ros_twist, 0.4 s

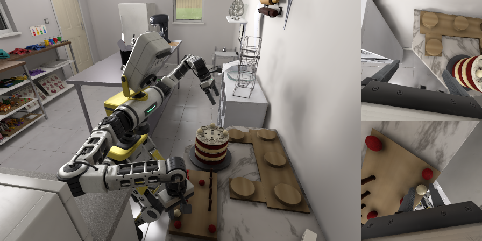R 420 -363 38, 0 0 -100, -51 -86 0, 36. L 373 261 198, 50 4 -87, 9 -100 0, 110. Base. Camera 602 -732 676, -35 77 -53, 91 41 0

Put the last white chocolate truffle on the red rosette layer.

right_twist: {linear: {x: 0.000, y: 0.000, z: -0.001}, angular: {x: 0.00, y: 0.00, z: 0.00}}
right_gripper: {position: 0.022}
left_twist: {linear: {x: 0.000, y: 0.000, z: 0.000}, angular: {x: 0.00, y: 0.00, z: 0.00}}
left_gripper: {position: 0.110}
cmd_vel: {linear: {x: 0.000, y: 0.000}, angular: {z: 0.000}}
